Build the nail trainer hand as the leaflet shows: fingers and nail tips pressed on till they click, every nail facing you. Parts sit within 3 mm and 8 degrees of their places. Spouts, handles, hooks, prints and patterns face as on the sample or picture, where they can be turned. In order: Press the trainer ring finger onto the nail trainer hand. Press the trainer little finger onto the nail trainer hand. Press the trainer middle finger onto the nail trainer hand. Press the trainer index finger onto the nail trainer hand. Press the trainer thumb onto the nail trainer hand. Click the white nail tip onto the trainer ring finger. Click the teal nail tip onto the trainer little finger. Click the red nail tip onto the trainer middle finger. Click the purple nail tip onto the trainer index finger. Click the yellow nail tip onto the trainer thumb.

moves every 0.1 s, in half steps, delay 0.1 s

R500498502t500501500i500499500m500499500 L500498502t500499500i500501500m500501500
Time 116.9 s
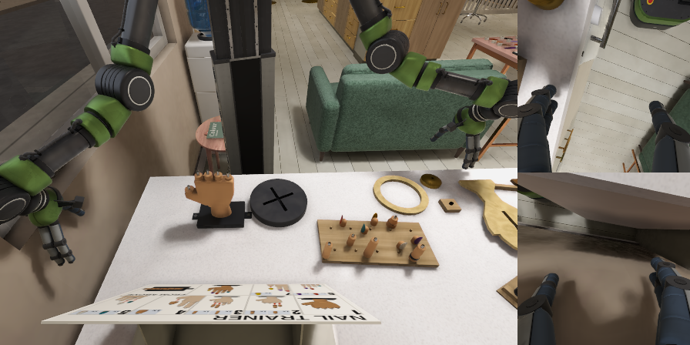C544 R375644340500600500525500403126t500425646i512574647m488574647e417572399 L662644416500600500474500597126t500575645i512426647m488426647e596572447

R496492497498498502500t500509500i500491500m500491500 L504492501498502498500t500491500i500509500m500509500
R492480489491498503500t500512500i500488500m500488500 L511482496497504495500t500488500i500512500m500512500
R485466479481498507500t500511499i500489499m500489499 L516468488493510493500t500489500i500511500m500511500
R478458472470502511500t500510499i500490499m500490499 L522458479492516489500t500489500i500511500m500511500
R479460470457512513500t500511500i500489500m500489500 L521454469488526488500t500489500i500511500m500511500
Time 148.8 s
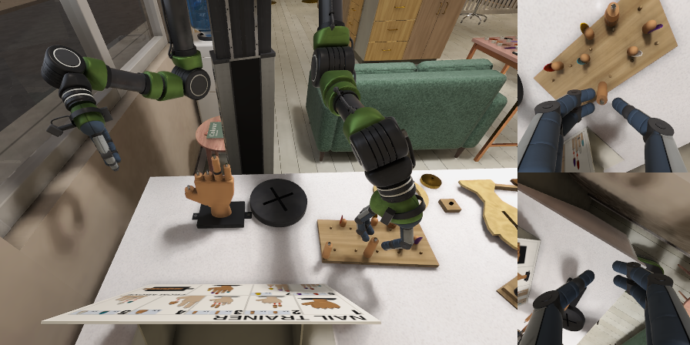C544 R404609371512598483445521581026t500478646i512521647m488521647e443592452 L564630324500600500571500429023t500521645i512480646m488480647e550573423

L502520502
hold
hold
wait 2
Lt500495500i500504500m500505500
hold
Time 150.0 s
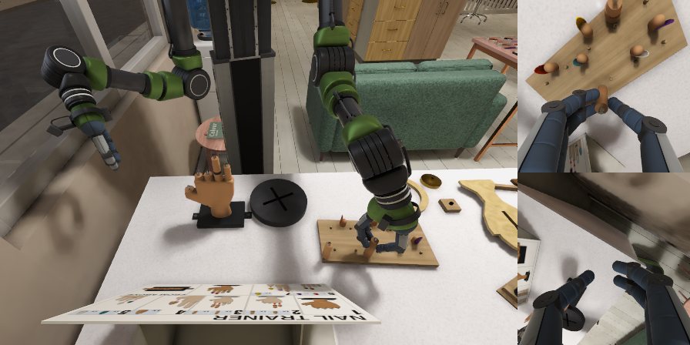C544 R404609371512598483445521581026t500478646i512521647m488521647e443592452 L565635324500600500571500430010t500514646i512486647m488487647e550573423

Lt500483491i500513494m500513494
Lt500473484i500521490m500522489
Lt500471482i500523488m500524487
L500490502t500473483i500524488
L499478504t500474485
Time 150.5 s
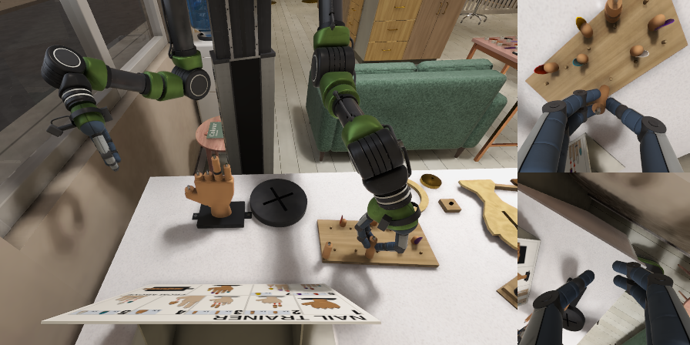C544 R404609370512598483445521581026t500478646i512521647m488521647e443592452 L565635324500600500571500430005t500510643i512487646m488489646e550573423

L497460504
L491446505500502500500
L472438508502506500500
L447434512502510500500
L418432517504516501500
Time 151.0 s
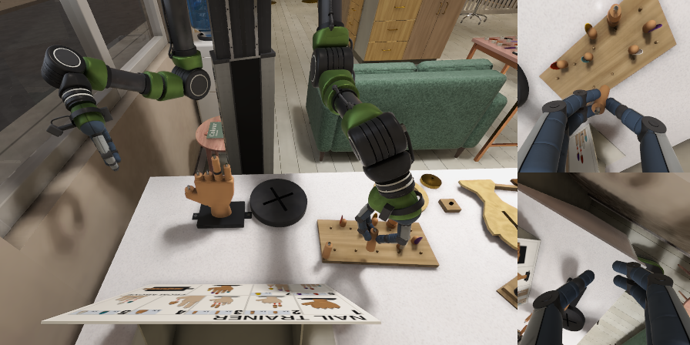C544 R404609371512598483445521581026t500478646i512521647m488521647e443592452 L562626324500600500570500428005t500510643i512487646m488489646e550573423

L395430523504518501500
L378428527504522501500
L369428531504524503500
L365428533503524505500
L365430535503524505500
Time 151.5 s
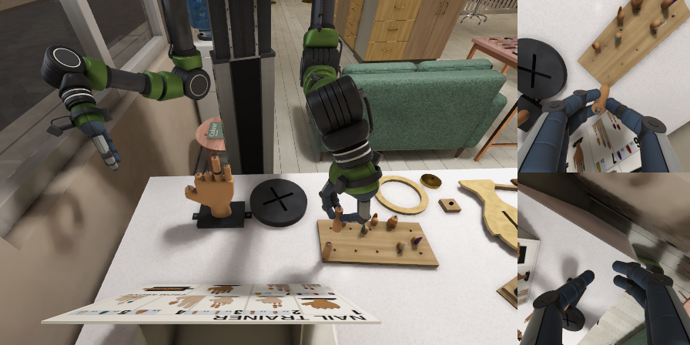C544 R404609371512598483445521581026t500478646i512521647m488521647e443592452 L539611329500600503559502419005t500510643i512487646m488489646e542574425

L364430537501524504500
L364432541501526504500
L365432543501526504500
L365432545501526504500t500475486i500525487m500524487
L367430547501526504500
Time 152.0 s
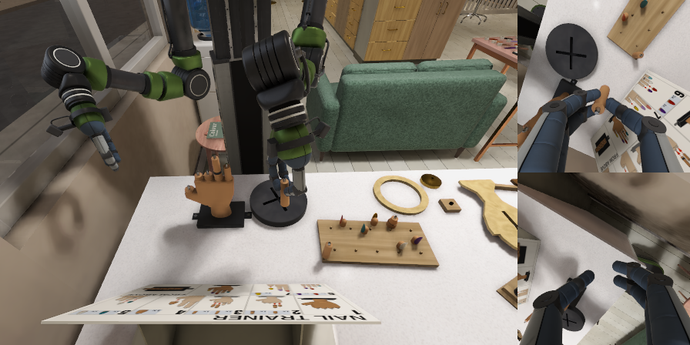C544 R404609370512598483445520581026t500478646i512521647m488521647e443592452 L510597336498600504543504410005t500510643i512487646m488489646e531573426

L367432547499526506500
L368432550499526506500
L368436550499528506500
L378442555499528504500
L391454561502528500500
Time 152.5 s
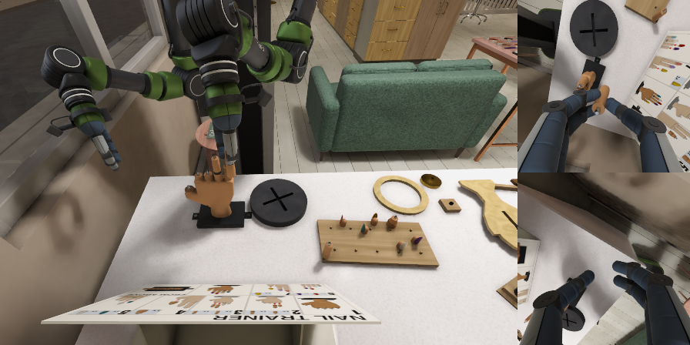C544 R404609370512598483445521581026t500478646i512521647m488521647e443592452 L482584346495600504525505403005t500510643i512487646m488489646e519570426

L419480562503526496500
L449512552505522495500
L477540539503514494500
L493554521
L500552510
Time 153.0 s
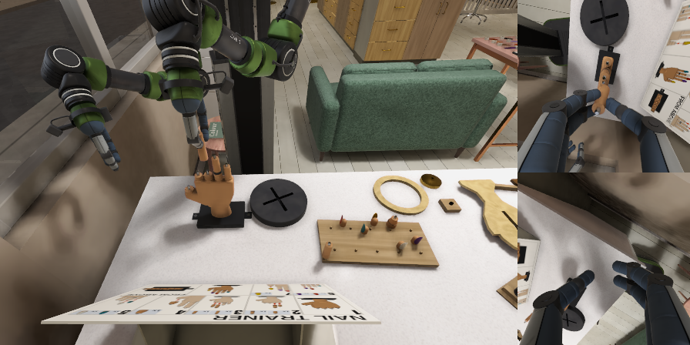C544 R404609371512598483445521581026t500478646i512521647m488521647e443592452 L468584356499600506510506401005t500510643i512487646m488489646e512569430

L501542504
L502526502t500476487
hold
hold
hold
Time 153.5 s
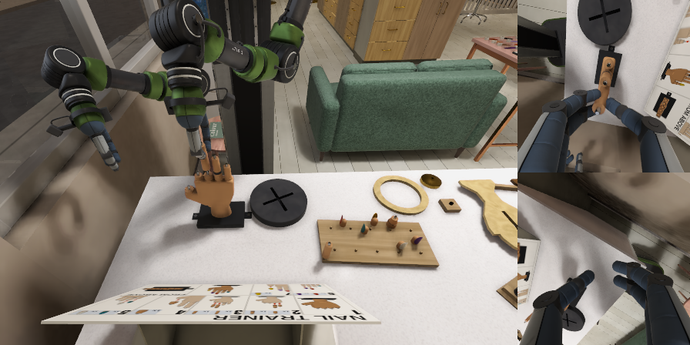C544 R404609370512598483445521581026t500478646i512521647m488521647e443592452 L468591357499600507509507401005t500510643i512488646m488489646e514571433

hold
L502502502504500501500
L502506500510500500500
L502510498512500500500
L502512500
L502512500504500501500
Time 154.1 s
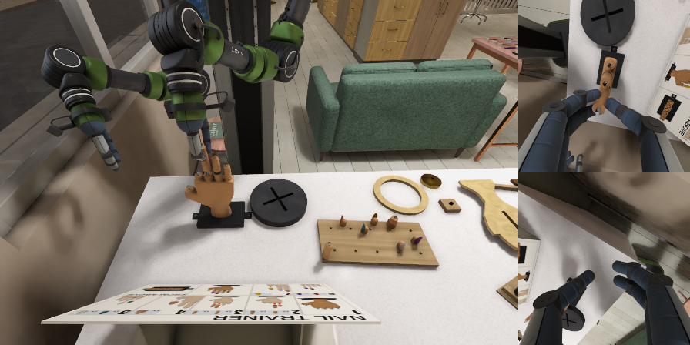C544 R404609371512598483445521581026t500478646i512521647m488521647e443592452 L468592356499599511509511401005t500510643i512488646m488489646e513570431

L502512502
L503512505
L503512505
L502512502
L502514502
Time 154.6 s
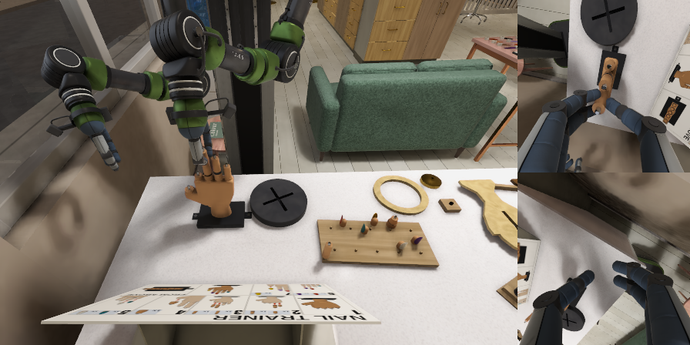C544 R404609371512598483445521581026t500478646i512521647m488521647e443592452 L468595356499599513509513401005t500510643i512488646m488489646e514571432

L502514502
L501516504
L501520504
L503524505
L503528505
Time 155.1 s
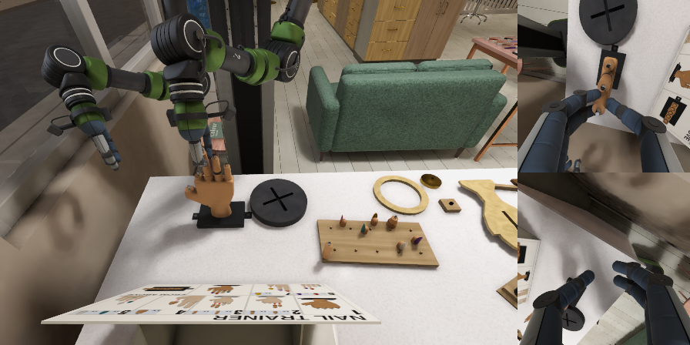C544 R404609371512598483445521581026t500478646i512521647m488521647e443592452 L468596356499599512509512401004t500510643i512488646m488489646e514571432

L504532503t500474484i500523489m500523488
L503536505
L503540505
L503544505
L500500498500500500500
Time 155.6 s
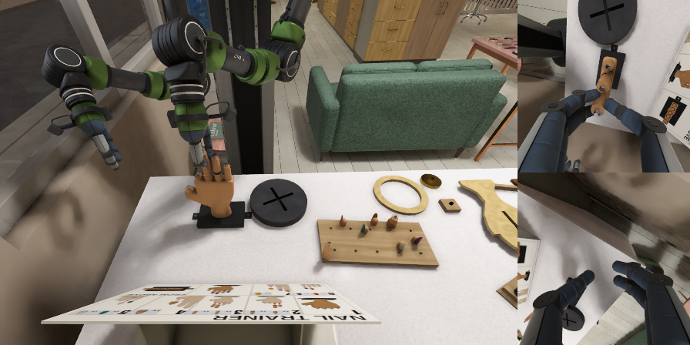C544 R404609371512598483445521581026t500478646i512521647m488521647e443592452 L468596356498599512509512401004t500509642i512486645m488488645e514571432

hold
hold
hold
R502498502
hold
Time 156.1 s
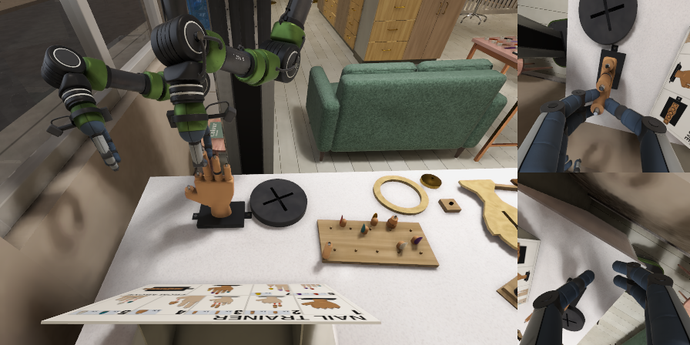C544 R404609371512598483445521581026t500478646i512521647m488521647e443592452 L468596356499599512509513401004t500508642i512486645m488488646e514571431

hold
L500498500
L500494500
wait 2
L500494500
hold
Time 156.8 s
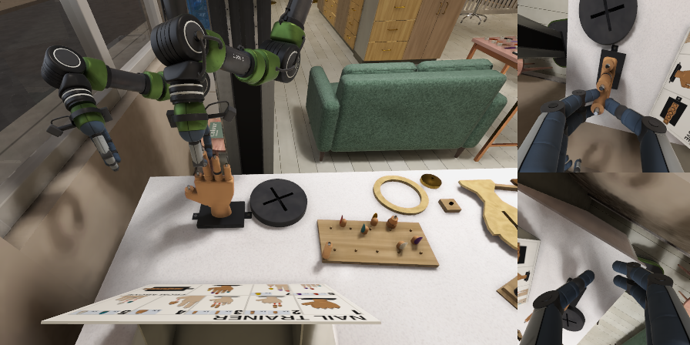C544 R404609371512598483445521581026t500478646i512521647m488521647e443592452 L468596356499599512509513401005t500509642i512486646m488488646e514571431

hold
L502498502500500500500
hold
hold
hold
L502498502
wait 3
Lt500478488i500521491m500521491
Lt500490496i500509497m500509497
Lt500501500i500499500m500499500
Lt500502500i500498500m500498500
Lt500502500i500497500m500498500
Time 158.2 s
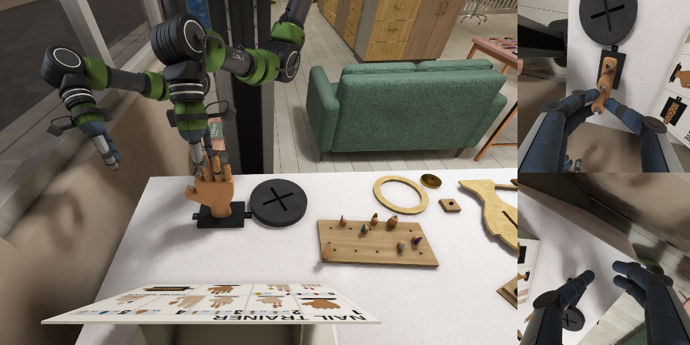C544 R404609371512598483445521581026t500478646i512521647m488521647e443592452 L468596356499599513509513401008t500511643i512485646m488486646e514571431

Lt500503500i500497500m500497500
hold
Li500497500m500498500
Lm500499499
Lm500499499
L501498504
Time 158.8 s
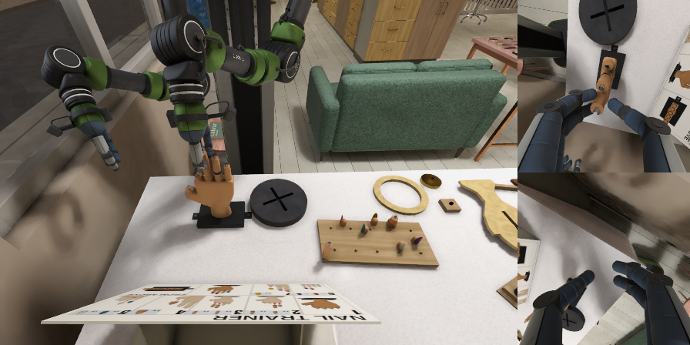C544 R404609370512598483445521581026t500478646i512521647m488521647e443592452 L468596356499599513509513401015t500514643i512482646m488483646e514571432

L502488502i500501500m500499500
L502474500t500503501i500501500m500499501
L502456498498500502500t500505501i500500501m500498501
L502446498t500505502
L519444497498496500500t500504501i500499500
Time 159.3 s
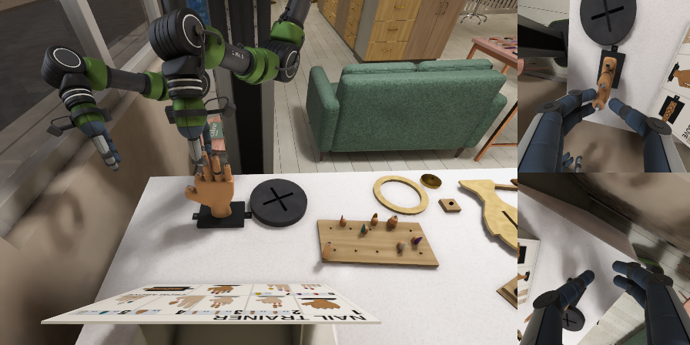C544 R404609371512598483445521581026t500478646i512521647m488521647e443592452 L468593356499599512509512401018t500517644i512481646m488481646e514570431

L539448494500492498500
L567470485501486496500
L591494474499484496500
L609526463497480495500
L617546454495478495500
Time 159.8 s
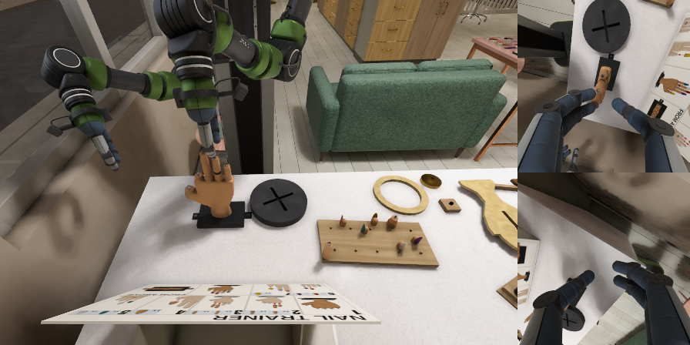C544 R404609371512598483445521581026t500478646i512521647m488521647e443592452 L477585353499599512515512402023t500520645i512480646m488481646e516569428

L619562451495476495500
L618568446495476495500
L616572446494474497500
L615572444494474497500
L614574446492474497500
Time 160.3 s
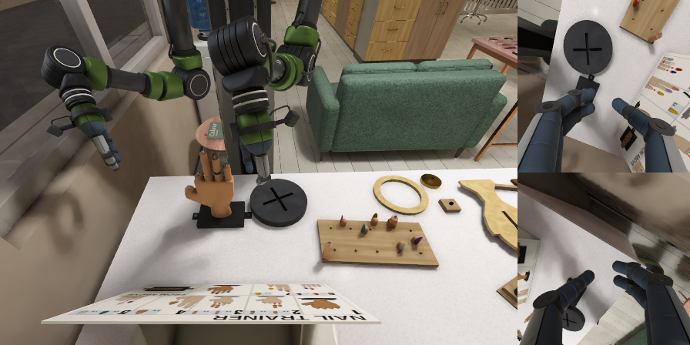C544 R404609371512598483445521581026t500478646i512521647m488521647e443592452 L501597342500600509532508406023t500520645i512480646m488481646e527573427

L614576446492476497500
L614576450490476498500
L609574451490478498500
L600570458492480499500
L587566463492482499500
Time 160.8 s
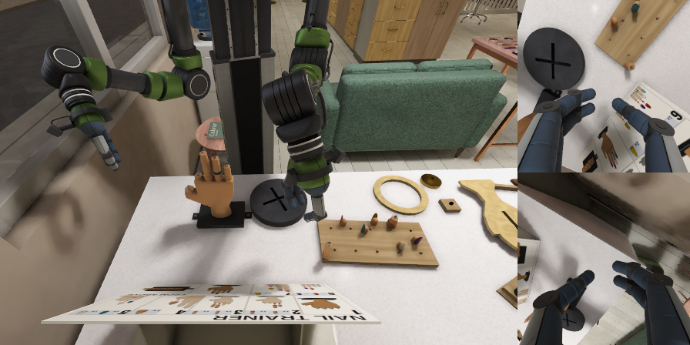C544 R404609370512598483445521581026t500478646i512521647m488521647e443592452 L524613330500600504548503412023t500520645i512480646m488481646e536574426

L570560471494486501500
L552556480494490501500
L534546489496494501500
L519538497
L508524501498498500500
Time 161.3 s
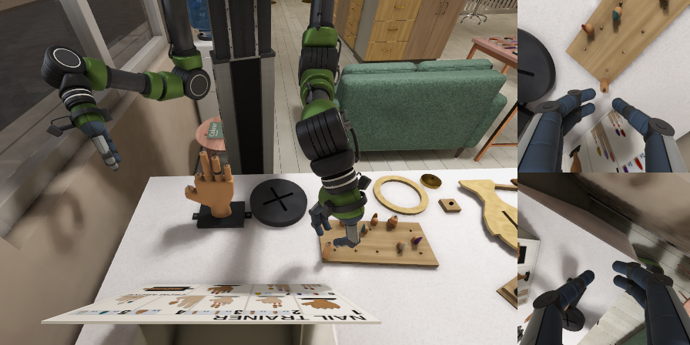C544 R404609370512598483445521581026t500478646i512521647m488521647e443592452 L538626323500600500557500418023t500520645i512480646m488481646e541573424

hold
hold
hold
L501510504
L501522504
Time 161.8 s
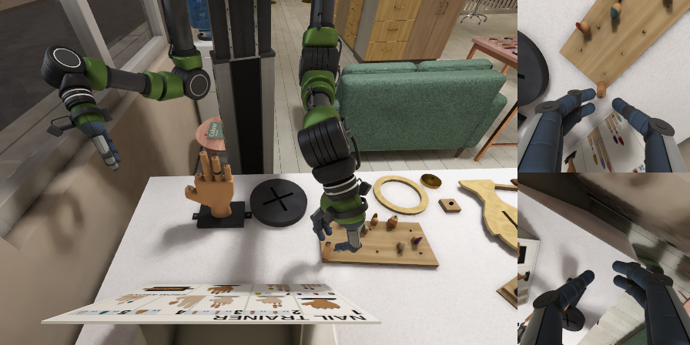C544 R404609371512598483445521581026t500478646i512521647m488521647e443592452 L539629323500600500557500418023t500520645i512480646m488481646e541573424

L501532504
L501534504
L501534504
L501530504
L501520504
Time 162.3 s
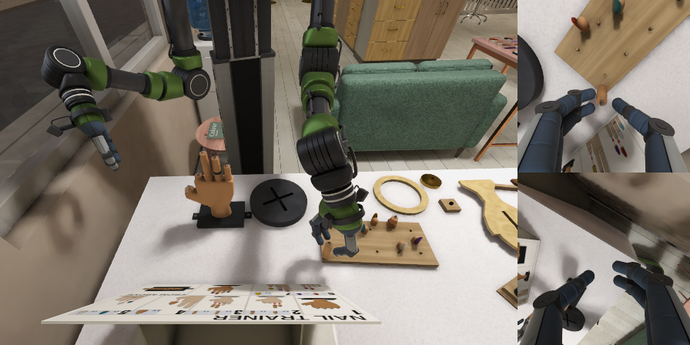C544 R404609370512598483445521581026t500478646i512521647m488521647e443592452 L539635324500600500557500418023t500520645i512480646m488481646e541573424

hold
hold
hold
Lt500497500i500503500m500503500
Li500504500m500504500
Lt500496500i500504500m500504500
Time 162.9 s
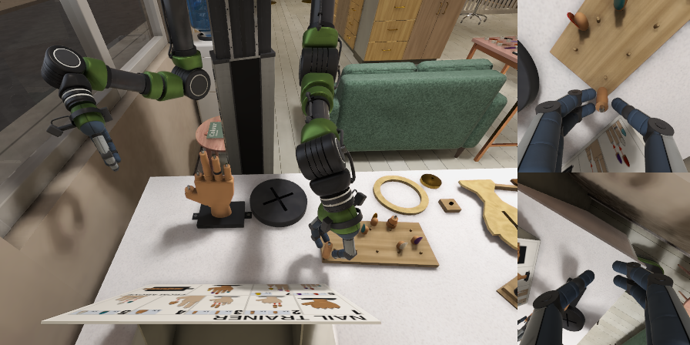C544 R404609371512598483445521581026t500478646i512521647m488521647e443592452 L539638324500600500557500418020t500519645i512482646m488482646e541573424

Lt500496500i500504500m500504500
Li500504500m500504500
Lt500496500i500504500m500504500
Li500504500m500504500
Lt500501500i500505500m500499500
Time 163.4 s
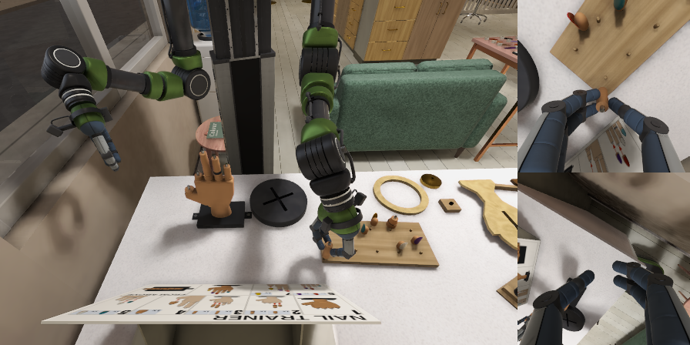C544 R404609371512598483445521581026t500478646i512521647m488521647e443592452 L539638324500600500557500418010t500514645i512487647m488487647e541573424

Lt500495498i500504498m500504498
Lt500482491i500512494m500513494
Lt500477488i500515492m500517492
Lt500480490i500515493m500516493
L502496502t500482491i500516493
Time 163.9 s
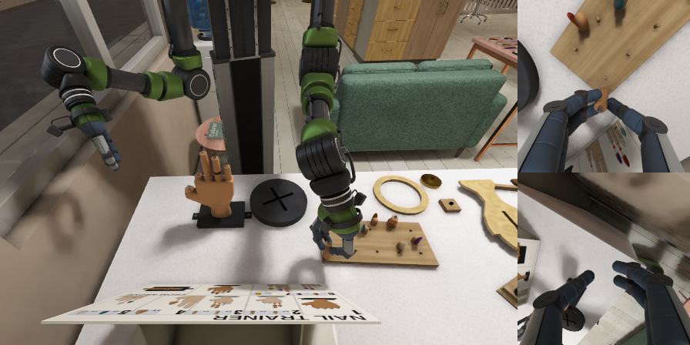C544 R404609370512598483445521581026t500478646i512521647m488521647e443592452 L539638324500600500557500418005t500511643i512489646m488489646e541573424

L502486502t500483492
L500470502m500516493
L495452503500502500500
L487440506502504500500
L466430511502506500500t500481491i500517492m500517492
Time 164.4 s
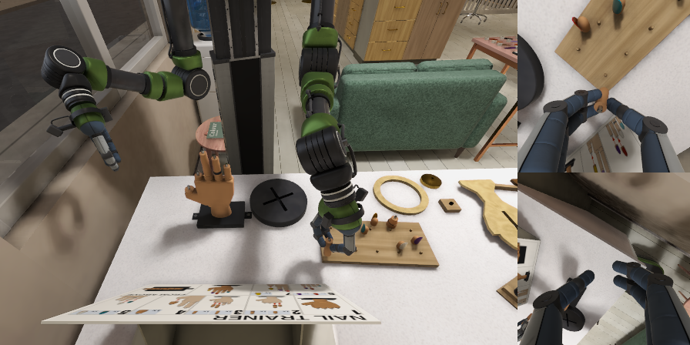C544 R404609370512598483445521581026t500478646i512521647m488521647e443592452 L539633324500600500557499418005t500511643i512489646m488489646e541573424

L441424517504510501500
L415418525504514501500t500480490i500518492m500518492
L398416530504518501500
L385412534504520501500i500519491m500519491
L378412539504520501500t500477487i500521489m500521489
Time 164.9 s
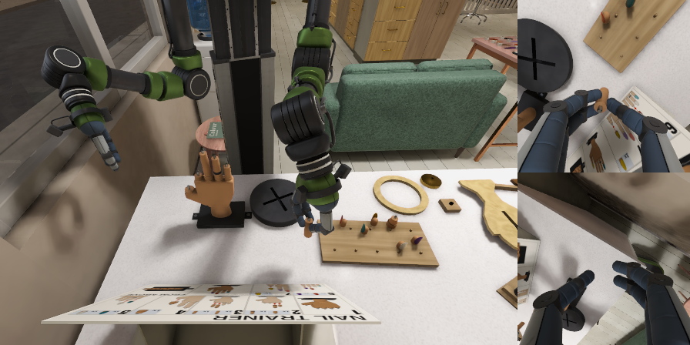C544 R404609370512598483445521581026t500478646i512521647m488521647e443592452 L524617328500600502549501413005t500511643i512489646m488489646e536573425

L376412541504520503500t500475486i500522489m500522489
L375414545504522503500i500523488
L377414547503522505500m500523489
L377414549503522505500
L378414551501522504500
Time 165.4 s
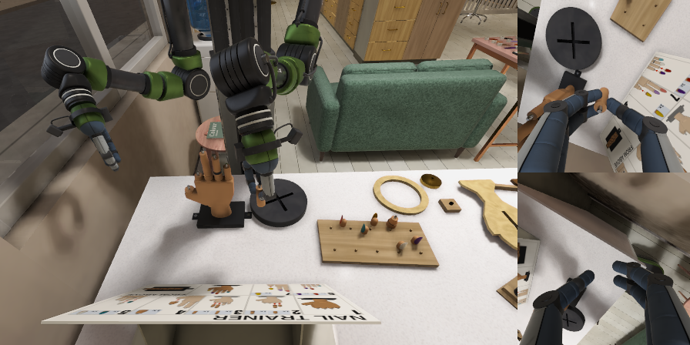C544 R404609370512598483445521581026t500478646i512521647m488521647e443592452 L498599336499600504535504407004t500511643i512489646m488489645e526571425

L378414551501522504500
L380416553501524504500
L383420556501524504500
L396436564502524502500
L414458569504522501500
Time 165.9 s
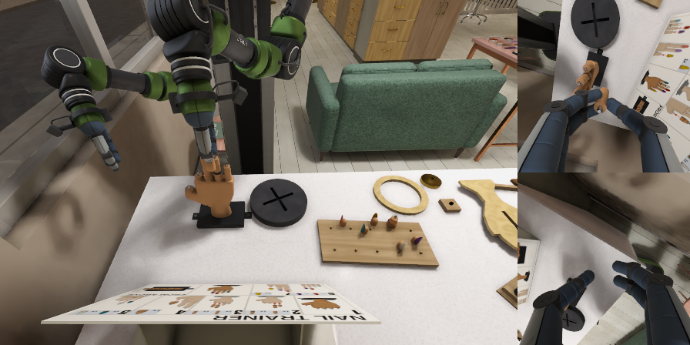C544 R404609370512598483445521581026t500478646i512521647m488521647e443592452 L472582346497600505519505402004t500511643i512489646m488490646e514566425

L443496562504518499500
L470528546505512497500
L490552527
L500560512502504498500
L501560506
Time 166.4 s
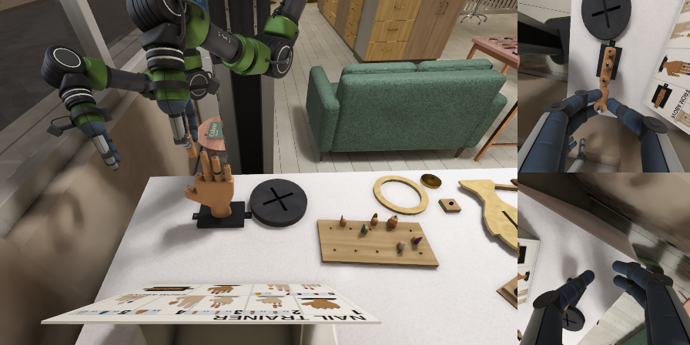C544 R404609371512598483445521581026t500478646i512521647m488521647e443592452 L462584356500600507509507401004t500511643i512489646m488490646e509566429

L501554504
L501544504
L502528502
L502516502
hold
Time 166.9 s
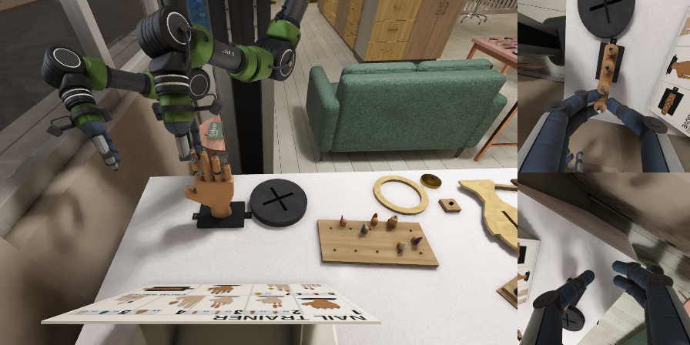C544 R404609371512598483445521581026t500478646i512521647m488521647e443592452 L462594356500600508509508401004t500511643i512489646m488490646e511569432

hold
hold
L504500503500500502500
L503504505502500502500
L503508505504500503500
L503512505504500503500
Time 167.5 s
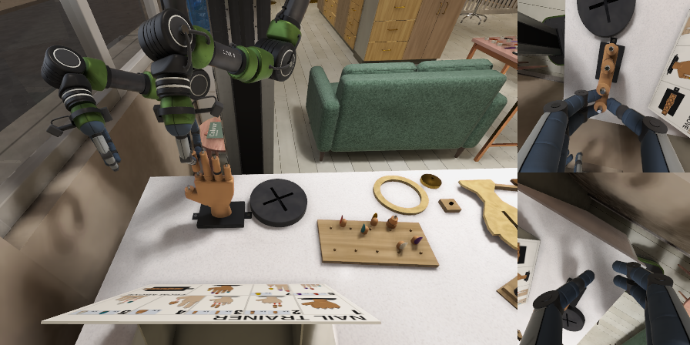C544 R404609371512598483445521581026t500478646i512521647m488521647e443592452 L462594356499600508509508401004t500511643i512489645m488490646e511570432

L504514503
L502514502
L502514502
L502514502
L502514502
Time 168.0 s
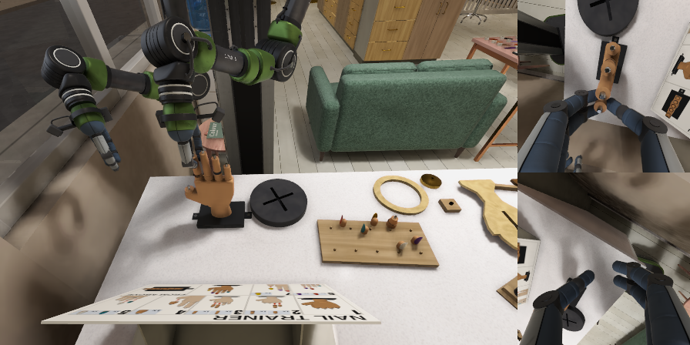C544 R404609371512598483445521581026t500478646i512521647m488521647e443592452 L462597357498599510509510401004t500511643i512489646m488490646e512570432

L502514502
L504514503
L504514503t500476487m500523488
L504518503
L504522503
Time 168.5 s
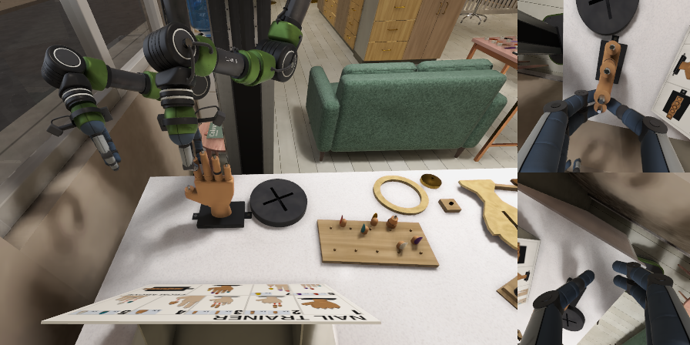C544 R404609371512598483445521581026t500478646i512521647m488521647e443592452 L462599357498600509509509401004t500511643i512489645m488490645e512571433

L504526503
L504530503t500474485i500522489m500522489
L504534503
L504540503
L504544503
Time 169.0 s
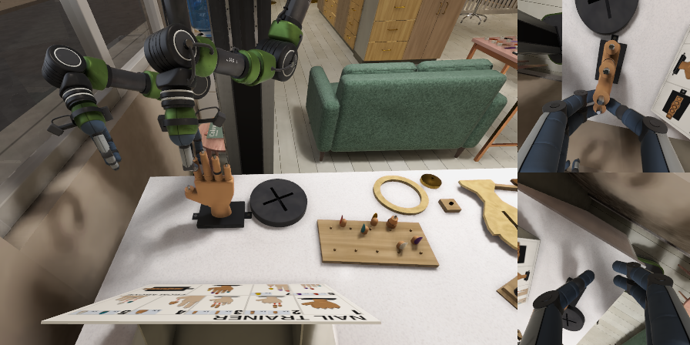C544 R404609371512598483445521581026t500478646i512521647m488521647e443592452 L462600356498600509508509401004t500510642i512488645m488489645e512571433

L500500498500500500500
hold
hold
hold
R502498502
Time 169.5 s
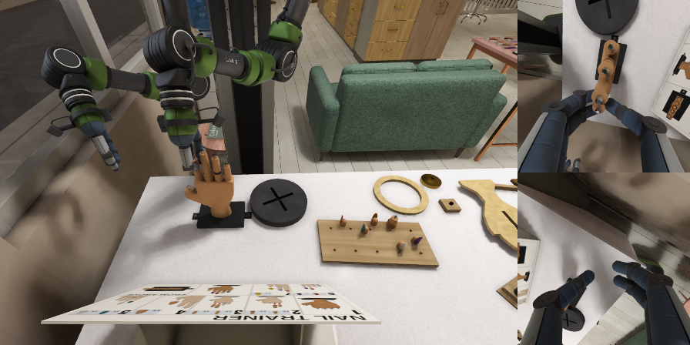C544 R404609370512598483445521581026t500478646i512521647m488521647e443592452 L462599356498600510508510401004t500509642i512488645m488488645e512571433

hold
hold
L500500500
L500496500
L500494500
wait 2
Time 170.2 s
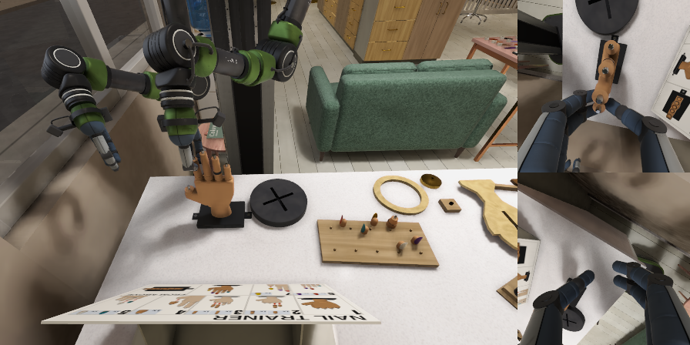C544 R404609371512598483445521581026t500478646i512521647m488521647e443592452 L462599356498600510509510401004t500509642i512488645m488488646e512571433

L502498502500500500500
hold
hold
hold
L502498502
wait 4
Lt500486493i500513495m500513495
Lt500499500i500501500m500501500
Lt500501500i500499500m500499500
Lt500502500i500498500m500498500
Lt500503499i500497499m500497499
